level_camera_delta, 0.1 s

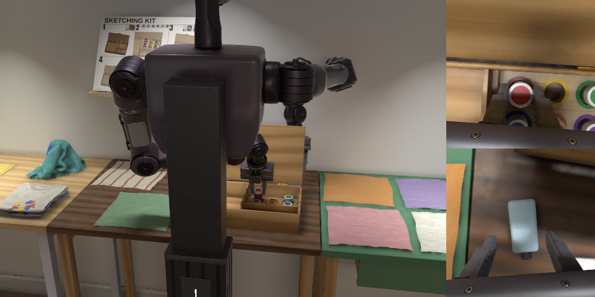R 264 729 1661, 1 98 -17, -100 0 -5, 62. L 117 753 1523, 7 94 34, 98 0 -21, 29. Base. Camera 814, 0 36 93, 100 1 0

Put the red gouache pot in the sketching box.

R500500500 L500503501500500500496 B500500500
